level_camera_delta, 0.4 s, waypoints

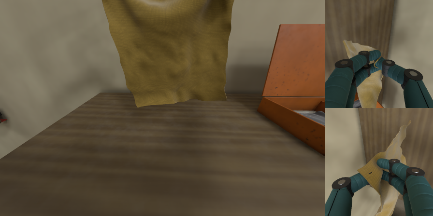R 144 -131 337, -4 86 50, -2 50 -86, 0, tips 0 -4 141, 12 5 144, -12 5 145. L -135 -148 346, 5 84 54, 2 -54 84, 0, tips 0 1 142, 12 -5 146, -12 -3 145. Base. Head 0 28. Camera 271, 0 47 88, 100 0 0

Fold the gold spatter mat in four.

R506491507503501495500t500516490i500487493m500486492 L498507503499495502500t500483489i500517491m500516492 B500500500
